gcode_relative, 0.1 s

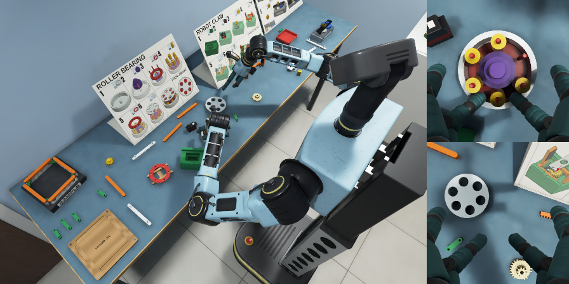R 571 -216 130, 38 14 -91, 34 -94 0, 112, tips 19 -66 131, 19 66 131, -19 21 131, -19 -21 131. L 480 18 46, 32 -26 -91, -64 -77 0, 112, tips 19 66 131, 19 -66 131, -19 -21 131, -19 21 131. Base. Camera 40 538 1030, 35 -41 -84, -76 -65 0

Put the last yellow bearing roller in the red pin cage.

T1 G91 G1 X-2.7 Y-5.5 Z-0.8 A0.1 B0.0 C-1.0 S111.7
T2 G91 G1 X0.2 Y0.8 Z5.7
